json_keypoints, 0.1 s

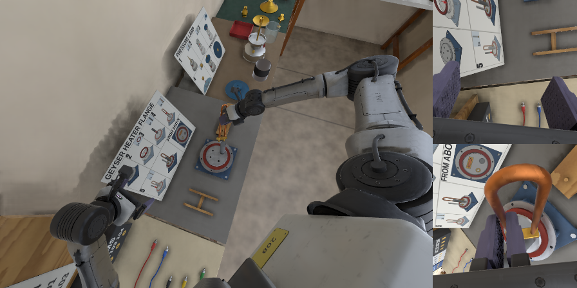R 444 -324 1016, 44 46 -77, -23 -78 -59, 8. L 407 104 1144, 17 -41 -90, -98 -16 -11, 94. Base. Head -44 69. Camera 200 -39 1683, 26 -25 -93, -70 -71 0
{"right": {"points": [390.6, -378.9, 1108.3, 446.9, -313.4, 1023.9, 440.6, -335.1, 1007.5]}, "left": {"points": [385.9, 152.9, 1251.5, 350.7, 94.7, 1137.3, 462.4, 113.2, 1150.4]}, "base": [0.0, 0.0, 0.000], "head": [-0.776, 1.199]}

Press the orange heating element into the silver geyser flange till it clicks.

{"right": {"points": [374.3, -335.8, 1103.1, 437.8, -274.6, 1021.1, 437.4, -291.8, 1010.4]}, "left": {"points": [385.8, 153.0, 1251.5, 350.6, 94.8, 1137.3, 462.3, 113.3, 1150.4]}, "base": [0.1, -0.1, 0.000]}
